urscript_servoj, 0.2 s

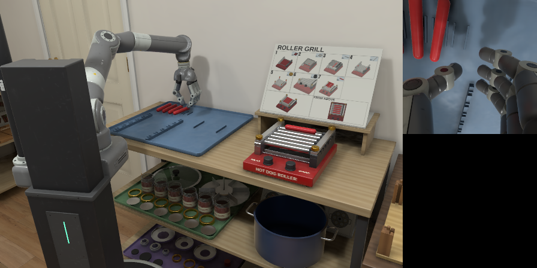R joints -16 59 -63 71 22 93 33, 703 -186 83, -1 -3 -100, -23 -97 3, 24, tips 0 -24 175, 30 22 178, 0 22 179, -30 23 179. Torso joints 695. Base. Camera -938 -619 620, 90 20 -39, 20 -98 -5
servoj([-0.2842, 1.0339, -1.0978, 1.2306, 0.3801, 1.6303, 0.5775])
rq_move(215)
set_thumb([0.000, -0.024, 0.175])
set_index([0.030, 0.022, 0.178])
set_middle([0.000, 0.022, 0.179])
set_ring([-0.030, 0.023, 0.179])
set_torso([0.695])
set_base([0.000, 0.000, 0.0000])

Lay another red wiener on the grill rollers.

servoj([-0.2914, 1.0902, -1.0968, 1.1354, 0.4132, 1.6755, 0.7260])
rq_move(216)
set_thumb([0.000, -0.025, 0.175])
set_ring([-0.030, 0.023, 0.178])
